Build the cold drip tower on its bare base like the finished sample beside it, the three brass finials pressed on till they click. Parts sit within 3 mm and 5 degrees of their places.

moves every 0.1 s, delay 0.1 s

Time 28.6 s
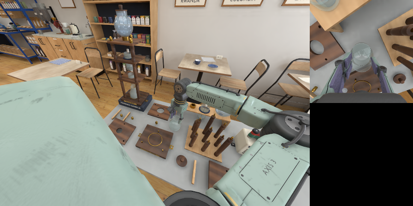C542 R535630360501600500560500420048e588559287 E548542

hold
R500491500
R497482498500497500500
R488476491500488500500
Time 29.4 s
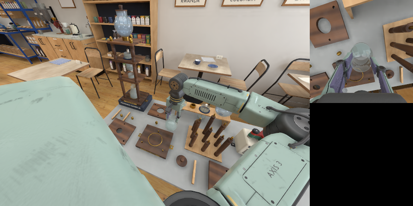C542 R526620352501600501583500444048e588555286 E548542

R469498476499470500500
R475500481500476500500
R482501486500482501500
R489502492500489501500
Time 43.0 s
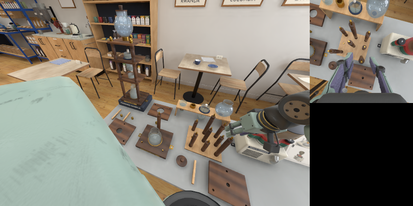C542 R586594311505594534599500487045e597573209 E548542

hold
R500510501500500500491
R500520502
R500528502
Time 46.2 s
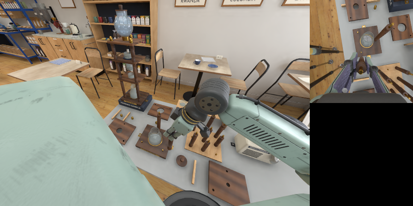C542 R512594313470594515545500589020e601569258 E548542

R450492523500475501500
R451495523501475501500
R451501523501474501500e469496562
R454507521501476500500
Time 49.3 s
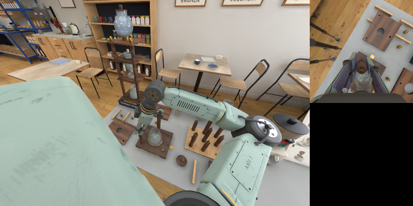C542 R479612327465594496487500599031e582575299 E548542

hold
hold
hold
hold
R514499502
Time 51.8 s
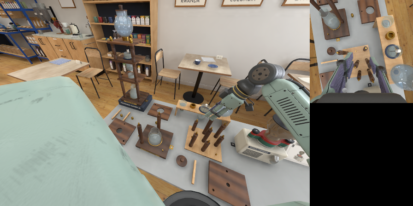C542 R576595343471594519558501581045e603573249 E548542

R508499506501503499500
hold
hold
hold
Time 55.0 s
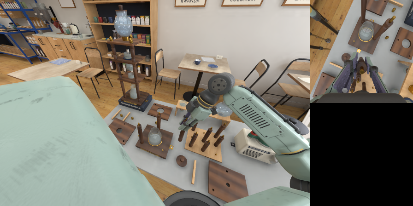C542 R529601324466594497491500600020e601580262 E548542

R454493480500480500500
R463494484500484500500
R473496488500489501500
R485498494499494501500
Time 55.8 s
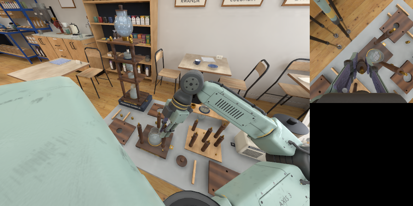C542 R509598315467594487462500593020e597577275 E548542

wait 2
R500506499
R500512498
R500519499e502508497
R500522500
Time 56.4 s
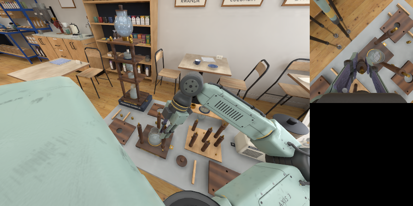C542 R509601315467594487462500593020e597579274 E548542

R500521500
R500518500
R500515500
R500512500
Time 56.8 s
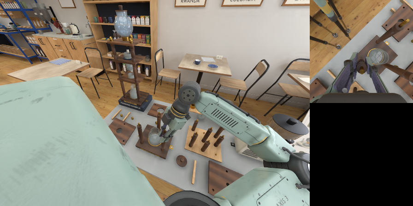C542 R509609315467594487462500593020e597583272 E548542

hold
R500502500
hold
hold
R500501500500500500515
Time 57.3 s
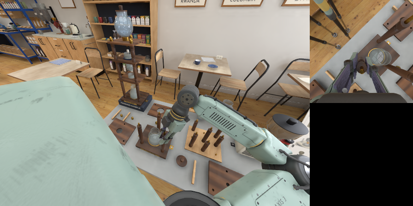C542 R509612315467594487462500593020e598585272 E548542

hold
hold
hold
hold
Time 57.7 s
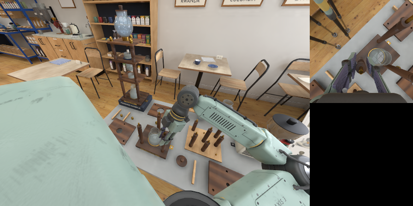C542 R509612315467594487462500593035e598586272 E548542

hold
hold
hold
hold
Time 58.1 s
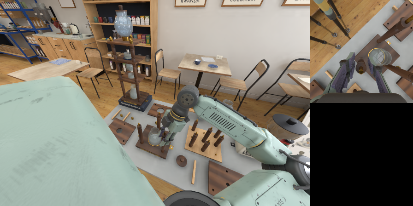C542 R509612315467594487462500593035e598586272 E548542

R500486500
R500472500e499480505
R500460500e497473508
R498458501499500499532e497472510
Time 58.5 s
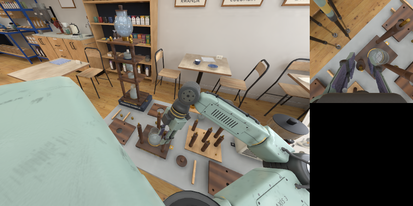C542 R509605315467594487463500593035e597579273 E548542

R487463505500504499500e491468517
R473474509500508498500e487466523
R459488513500512497500e481465530
R450498516501515496500e474463535
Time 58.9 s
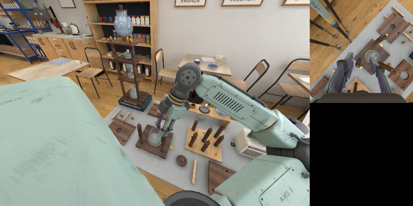C542 R502591317469594490470501595053e592565283 E548542

R447504517501516496500e468464537
R446506517501517496500e464465537
R448511517501516496500e462470535
R450519517501515496500e460475533
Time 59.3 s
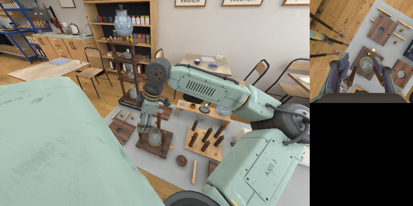C542 R483592323473596496489501599067e582554294 E548542

R456529515501514497500e462494534
R460536514501513497500e464509536
R461540513500513497500
R462540513500512497500
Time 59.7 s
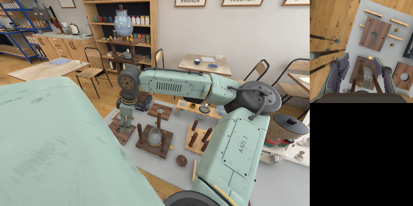C542 R463605330480598501511501599067e561550312 E548542

R462541512500512497500
R463542512500511498500
R465543512500511498500e459510521
R466543511500511498500
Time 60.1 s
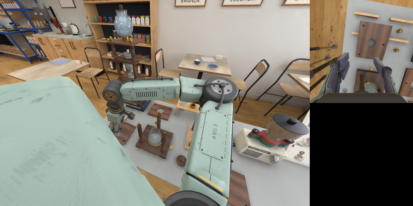C542 R447621335484599503527501596067e544553323 E548542

R472535509500509498500
R480526507500506499500
R489516504500504499500
hold
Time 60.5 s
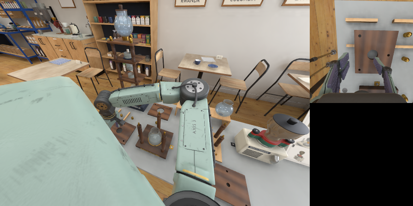C542 R437633339487599504537501593067e534557327 E548542

hold
hold
hold
R501508500501499500500
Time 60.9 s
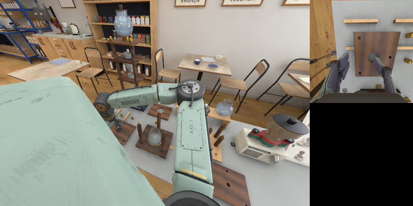C542 R436635339488599505539500592067e532558327 E548542

R502516499e501505501
R502522499e500508502
R501521500e500508502
R500517500
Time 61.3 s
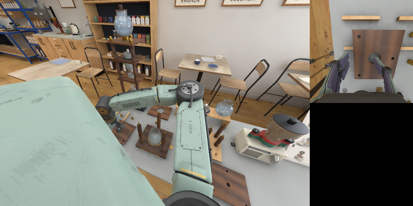C542 R437641339488599505538500592067e532561328 E548542

R500511500500500500472
R500506500
R500503500
hold
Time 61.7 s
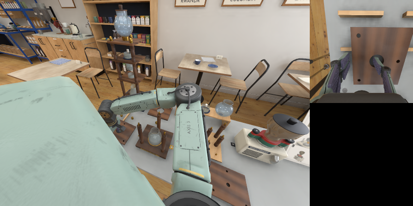C542 R437646339488599505538500592057e532563329 E548542

hold
R500500500
hold
R500500500500500500492
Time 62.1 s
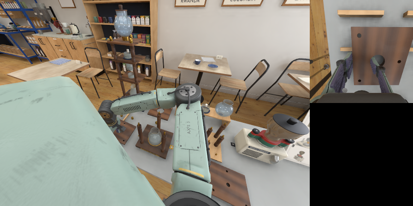C542 R437646339488599505538500592046e532563329 E548542

hold
hold
hold
R501490500
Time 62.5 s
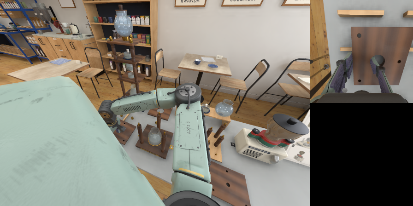C542 R437646339488599505538500592046e532563329 E548542

R504479501500500499500
R515468504501499497500e510479493
R526462506502498495500e516472489
R532459507502497494500e518472487
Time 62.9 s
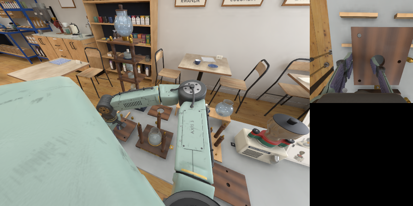C542 R441636340490599506537498593046e534559327 E548542

R533459508502497493500e520484489
R533460510503497494500e521493490
R533460510504497495500e522491488
R534458509504498495500e523496489
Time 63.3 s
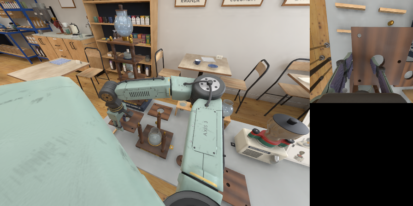C542 R456617344498599510533491594046e546550321 E548542

R533459505503499495500e521494488
R535460501500501496500e522490485
R537462495498503496500e523484481
R539468489496504497500e525487479
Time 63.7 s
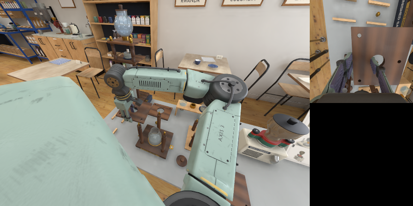C542 R471601344504599511533488594046e555546314 E548542

R542473484495504498500e529491476
R545480480494504500500e535498473
R545487478494503502500e538505471
R538495480495502503500e535508472
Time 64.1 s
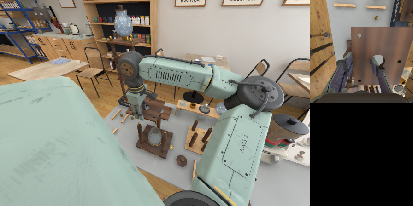C542 R486592337505600505537494593046e565544306 E548542

R529500484496501504500e528504473
R517501490e518501481
R509501495499500502500e509501490
hold
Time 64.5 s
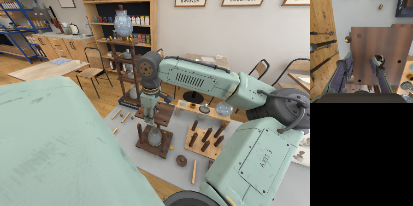C542 R497592332500600500538500592046e578547295 E548542

hold
hold
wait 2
R499499491500501499500
R498499481
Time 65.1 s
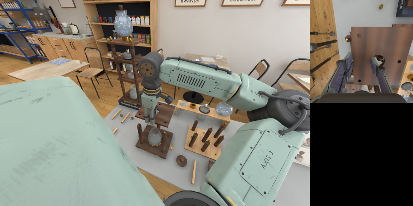C542 R497592331499600500538500592046e578547295 E548542

R498501477
R498503480
R499507488500500500500
R499510495
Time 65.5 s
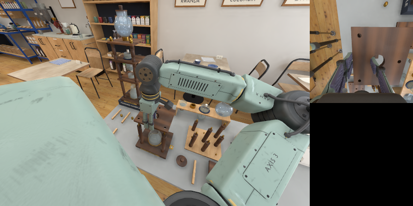C542 R496593323500600500539500592046e580547293 E548542

R500512499
R500513500
R500513500
R500511500
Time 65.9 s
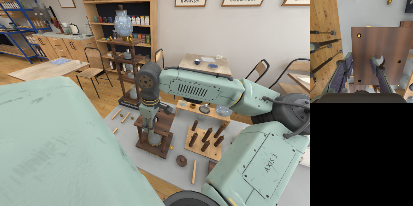C542 R496599323500600500539500592046e581549293 E548542

R500507500
Re500498498
hold
hold
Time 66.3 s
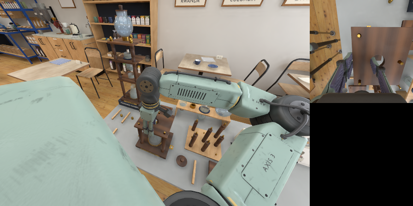C542 R496601322500600500539500592046e581549293 E548542

hold
hold
R500500500500500499514
hold
hold
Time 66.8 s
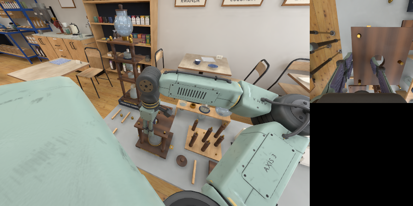C542 R496601323500600500539500592048e581549293 E548542

hold
hold
hold
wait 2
R502489502500501501518
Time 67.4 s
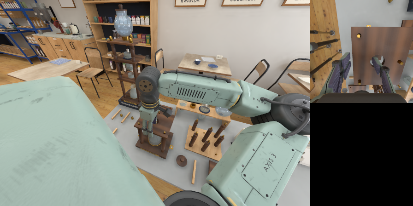C542 R496601323501600500539499592060e580549293 E548542

R505478506500503501500
R516479519501508501500
R526489533501514502500e509500488
R533496541501517503500e511504487
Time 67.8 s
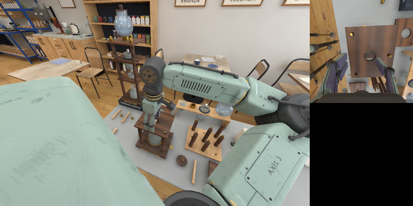C542 R502593330499600501549500587078e583548290 E548542

R533499542502518502500e508503490
R534500542502518502500e506504493
R533500542502518502500e505503495
R533503542503518502500e504505497
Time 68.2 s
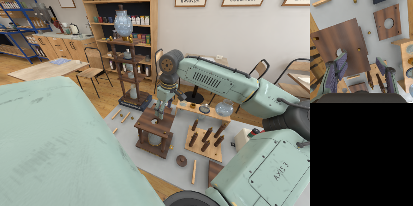C542 R514593345496600503567501574078e585549287 E548542

R532506541503518502500e502505499
R532512540503518501500e502507501
R532517540503517501500e501509504
R531521539504516501500e501511505
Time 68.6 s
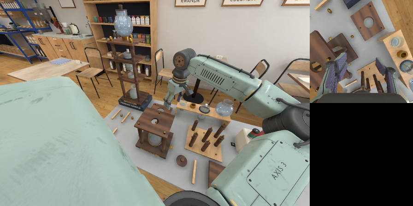C542 R527597362494600507584501555078e586551287 E548542

R530523538504516501500e500512506
R529524537503516500500
R529525537503516500500
R529525538503516500500
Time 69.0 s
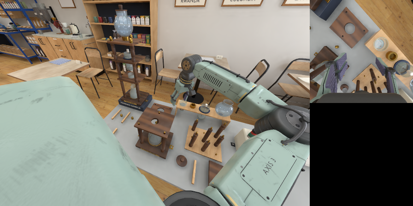C542 R541607379496599513595500532078e585558292 E548542

R528524536504516501500e495512512
R523519530503513501500
R516514521503509500500
R507508512
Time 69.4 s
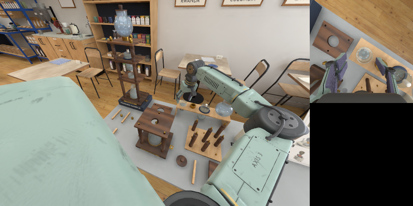C542 R551615391497599516599501514078e583563296 E548542

R502503505501502499500
hold
hold
hold
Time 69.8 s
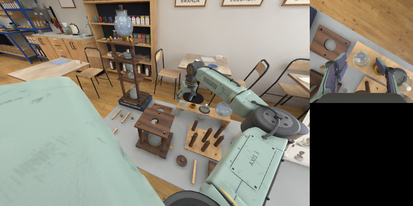C542 R552616392498599517599500512078e583563297 E548542

hold
R499508500
R499515501
R499518500
R500514500500500501470
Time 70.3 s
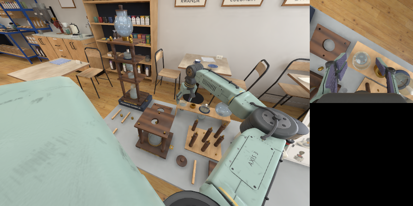C542 R552621392498599517599500512078e583566297 E548542

R500508500
R500504500
R500502500
hold
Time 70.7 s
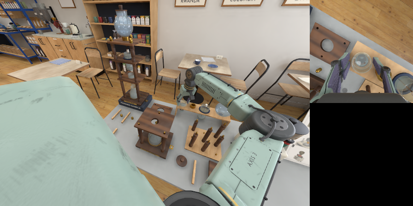C542 R552623392497598517599501512055e583567297 E548542

hold
hold
R500494500e499494500
R500486500500500500495e498489500
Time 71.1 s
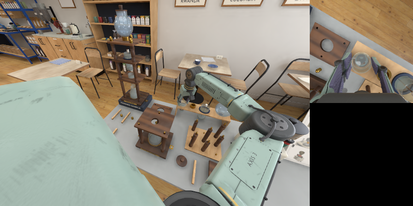C542 R552622392497598517599501512052e583567297 E548542

R500476500
R500469500
R500464500
R498462499500499500500e495481500
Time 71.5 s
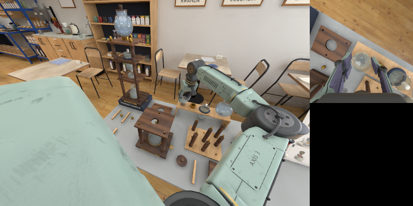C542 R552612392497598517599501512052e583562297 E548542

R492464493500495500500e497481497
R485466486500489500500e500483493
R476471476500483500500e504487489
R470475469500478500500e506490488
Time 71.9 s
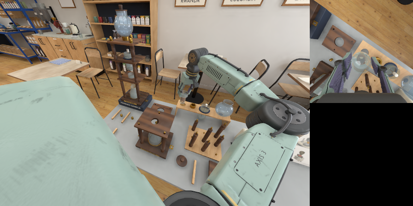C542 R546597387495598517597500526052e582554294 E548542

R466476465500476500500e506492488
R465476465499475500500e504494491
R464476464499474500500e502493493
R465477465499475500500e500493496
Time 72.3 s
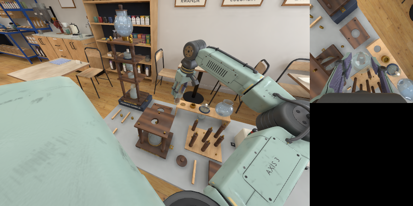C542 R532587373490598515582500558052e584551290 E548542

R465477465499475500500e499494498
R464477465499475501500e497493500
R463477465499474501500
R464479465500474500500
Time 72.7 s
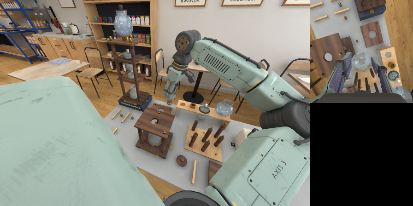C542 R517577358486598510557500582052e583548289 E548542

R462485463500473500500
R463494463499474500500e494502510
R468501468499477501500e495503509
R475505475499482501500e496504508
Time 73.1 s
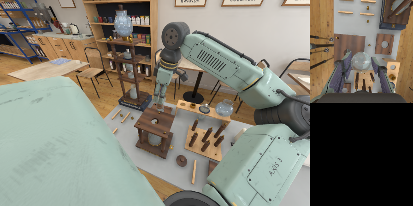C542 R503574344483598505524499597052e581548292 E548542

R485505486499489501500
R492503493
R497501498500498500500
R499500499
